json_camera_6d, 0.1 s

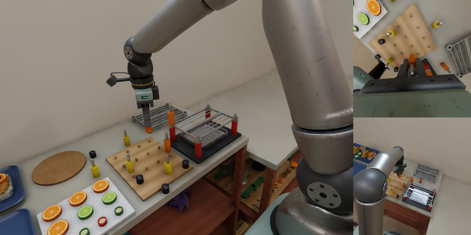R -95 12 678, 5 88 48, -19 -46 87, 20. Base. Camera 471, -5 -88 -47
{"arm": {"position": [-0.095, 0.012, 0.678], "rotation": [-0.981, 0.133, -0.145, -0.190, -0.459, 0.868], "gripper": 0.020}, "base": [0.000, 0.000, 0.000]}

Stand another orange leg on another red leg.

{"arm": {"position": [-0.045, 0.001, 0.663], "rotation": [-0.980, 0.138, -0.142, -0.190, -0.455, 0.870], "gripper": 0.000}, "base": [0.000, 0.000, 0.000]}
